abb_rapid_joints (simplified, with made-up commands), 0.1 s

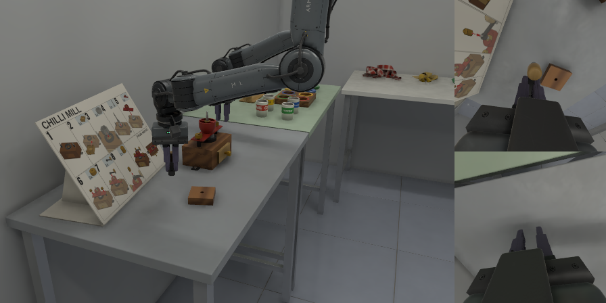R joints 17 4 0 52 -10 -69 96, 495 -274 54, 0 -1 -100, -100 -4 0, 26. L joints -6 4 10 87 -29 -80 -40, 378 305 100, 1 1 -100, -86 -50 -1, 11. Torso joints 742. Base. Camera -202 1199 581, 38 -84 -38, -91 -42 0
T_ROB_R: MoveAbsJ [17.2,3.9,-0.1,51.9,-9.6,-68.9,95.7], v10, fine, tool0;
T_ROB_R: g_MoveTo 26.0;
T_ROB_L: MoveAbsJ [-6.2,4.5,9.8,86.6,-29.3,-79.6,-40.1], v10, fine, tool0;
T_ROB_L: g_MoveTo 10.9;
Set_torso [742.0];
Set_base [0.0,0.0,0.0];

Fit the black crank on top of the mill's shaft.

T_ROB_R: MoveAbsJ [17.2,3.9,0.0,51.9,-9.6,-68.9,95.7], v10, fine, tool0;
T_ROB_L: MoveAbsJ [-5.9,2.1,4.4,90.9,-30.1,-84.4,-39.0], v400, fine, tool0;
T_ROB_L: g_MoveTo 0.0;
